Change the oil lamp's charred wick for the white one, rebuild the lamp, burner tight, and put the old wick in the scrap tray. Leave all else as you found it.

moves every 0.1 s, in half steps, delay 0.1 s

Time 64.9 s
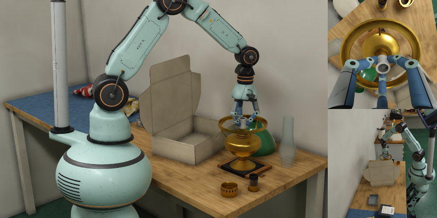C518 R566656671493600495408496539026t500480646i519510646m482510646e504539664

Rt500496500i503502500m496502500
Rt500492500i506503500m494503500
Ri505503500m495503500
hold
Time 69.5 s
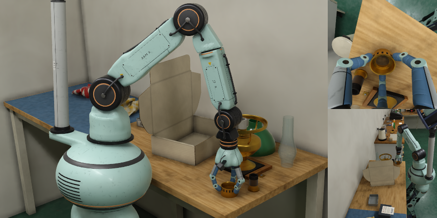C518 R546697622500600500443500582052t500467646i530517646m470517646e520553637

Ri467481482
hold
hold
R500482500
R500460500
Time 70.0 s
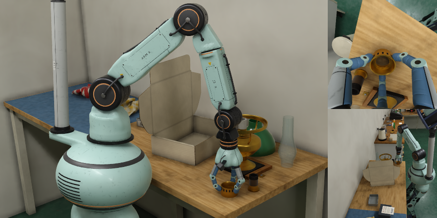C518 R546697622500600500443500582051t500467646i529517646m470517646e520553637

R500434500
R499412502500498500500
R501400508500494500500
R507396517500490500500
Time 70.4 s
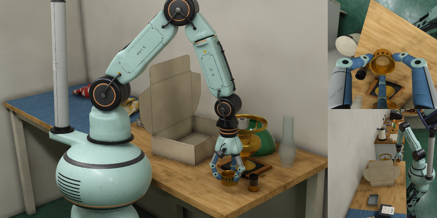C518 R546683622500600500442500582051t500467646i529517646m470517646e511543639

R512396531502478501500
R517402542502466501500t500525490m534483482
R520410551500460500500
R524414559500458500500
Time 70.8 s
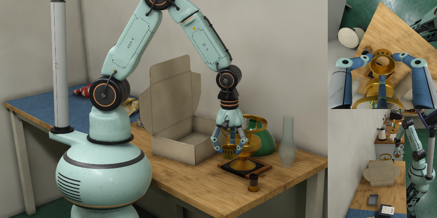C518 R549661628500600500430500571051t500468646i529517646m470517646e495532646

R529428573500460500500
R534444583500460500500
R539462593502460501500
R540476595502460501500
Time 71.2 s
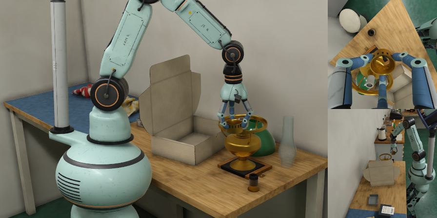C518 R555645644501600499411501546051t500468646i530517646m470518646e487528653

R542482599500460500500
R538486594500462500500
R527506572503472500500
R517530542503484500500
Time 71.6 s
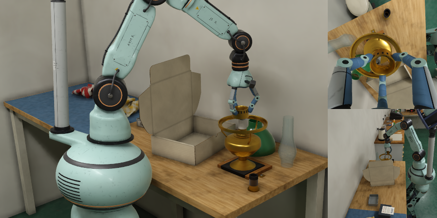C518 R564640665500600499401500517051t500468646i530517646m470518646e491530659

R510540517501492498500
R502536504
R498522499
hold
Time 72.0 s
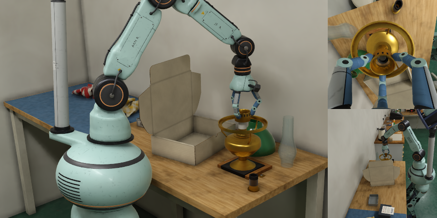C518 R566648671500600500400500509051t500468646i530517646m470518646e496534662

hold
hold
R502502501
R504506501
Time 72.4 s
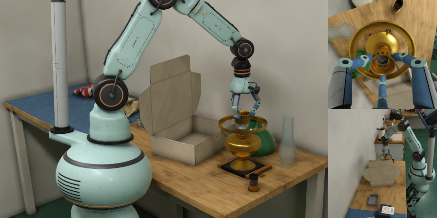C518 R566648670501600500400501509051t500468646i530517646m470518646e497534662

R504510501
R500510500
R500510500
R500510500
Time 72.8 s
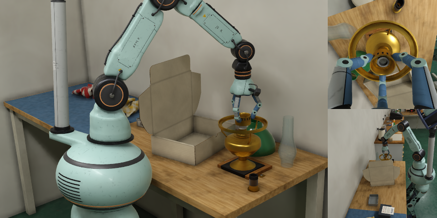C518 R567651671501600500400501509051t500468646i530517646m470518646e498535662

R500510500
R500510500
R500510500
R500510500
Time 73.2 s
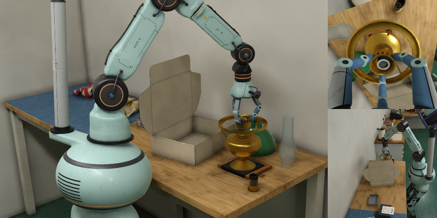C518 R567653671501600500400501509051t500468646i530517646m470518646e499535662

R500510500
R500510500
R500510500
R499510502
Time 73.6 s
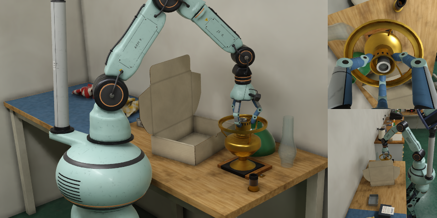C518 R567655671501600500400501509051t500468646i530517646m470518646e501536663

R497508500
R498508499
R501510498
R502510501
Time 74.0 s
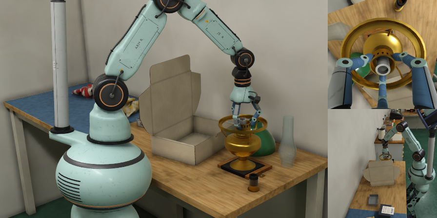C518 R567658671501600500400501509051t500468646i530517646m470518646e502537663

R502510501
R500510500
R498510499
R500510500
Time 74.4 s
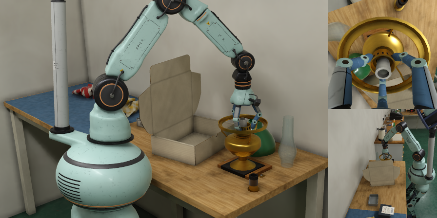C518 R567660671501600500400501509051t500468646i530517646m470518646e503538663

R502508501
R500500500
hold
R501500498t500524490i466482482m534483482
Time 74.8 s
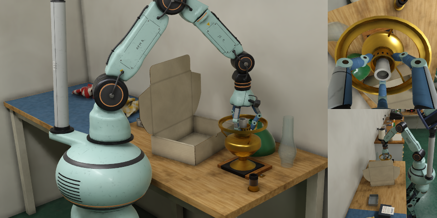C518 R567661671500600500400500509051t500468646i530517646m470518646e503539663

R501500498500500500500
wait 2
R501500498500524500500
R500500497500550500500
R500500497500576500500
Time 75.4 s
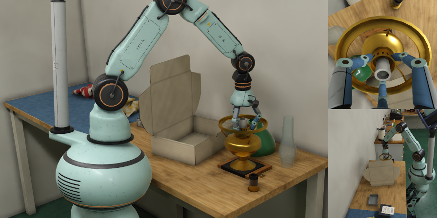C518 R567661671500600500402500522051t500468646i530517646m470518646e504539663

R500500497500598500500
R500500497500608500500
R498500496500612500500
R498500496501612498500
